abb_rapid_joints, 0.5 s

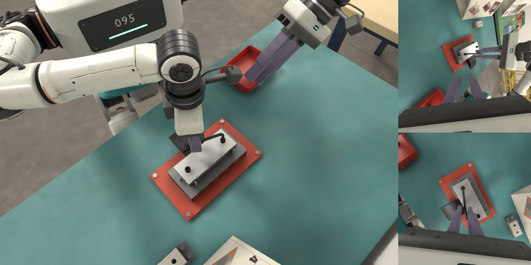R joints 112 5 -92 76 -71 94 3, 464 30 95, 4 1 -100, 93 -37 3, 18. L joints 113 72 -92 102 -41 82 -144, 411 211 163, 0 -71 -71, 0 -71 71, 26. Torso joints 262. Base. Camera 750 -59 655, -47 17 -87, 43 90 -6
T_ROB_R: MoveAbsJ [111.8,5.1,-92.0,75.9,-70.9,94.2,2.8], vmax, fine, tool0;
T_ROB_R: g_MoveTo 17.7;
T_ROB_L: MoveAbsJ [113.3,71.7,-92.0,102.5,-41.2,81.6,-144.1], vmax, fine, tool0;
T_ROB_L: g_MoveTo 25.9;
Set_torso [261.6];
Set_base [0.0,0.0,0.0];

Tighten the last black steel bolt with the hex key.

T_ROB_R: MoveAbsJ [114.2,3.8,-92.8,80.6,-66.2,92.8,31.1], vmax, fine, tool0;
T_ROB_R: g_MoveTo 7.6;
T_ROB_L: MoveAbsJ [113.5,72.3,-91.8,103.1,-41.1,81.7,-144.0], vmax, fine, tool0;
